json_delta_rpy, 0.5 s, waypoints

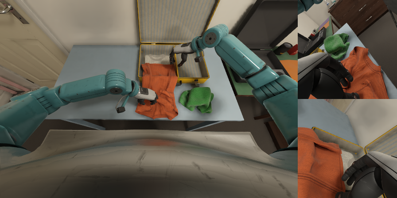R 556 -153 114, 0 0 -100, 62 79 0, 26, tips 15 26 124, 21 67 126, 4 67 125. L 322 9 73, 1 0 -100, -16 99 0, 26, tips 15 -26 124, 21 -67 126, 4 -67 125. Base. Head 1 66. Camera 130 1 554, 41 0 -91, 1 -100 0

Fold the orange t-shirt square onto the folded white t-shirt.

{"right": {"position": {"x": 22.6, "y": -2.9, "z": -0.2}, "rotation": {"roll": -0.1, "pitch": 0.0, "yaw": -0.7}, "thumb": {"thumb_x": 0.3, "thumb_y": 0.4, "thumb_z": 0.2}, "index": {"index_x": 0.0, "index_y": -0.7, "index_z": 0.1}, "middle": {"middle_x": 0.1, "middle_y": -0.1, "middle_z": -0.1}}, "left": {"position": {"x": 1.0, "y": 0.1, "z": 0.0}, "rotation": {"roll": 0.0, "pitch": 0.1, "yaw": -1.2}, "thumb": {"thumb_x": -0.1, "thumb_y": -0.4, "thumb_z": 0.2}, "index": {"index_x": -0.2, "index_y": 0.3, "index_z": -0.1}, "middle": {"middle_x": 0.1, "middle_y": 0.4, "middle_z": -0.1}}, "base": {"forward": 0.0, "left": 0.1, "turn_left": 0.0}}
